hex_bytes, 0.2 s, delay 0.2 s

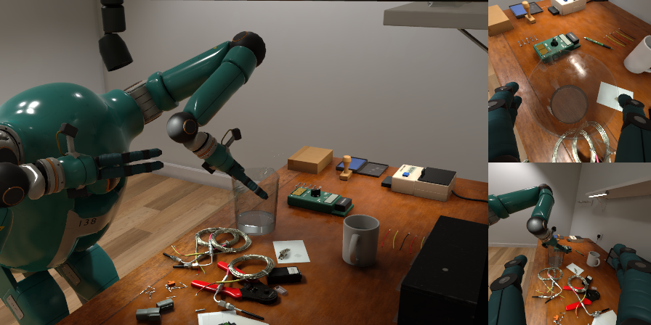R -215 347 966, 72 7 69, 68 -22 -70, 126, tips 0 -75 146, 12 74 147, -12 74 147. L 7 525 1270, 66 71 26, 38 -1 -93, 126, tips 0 81 141, 12 -82 143, -12 -81 143. Camera 1402, -1 35 94, 100 1 0

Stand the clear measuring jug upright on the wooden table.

80080080080080080000080080080080080080080080080082080169881E8137FA000800800800800800800800800800
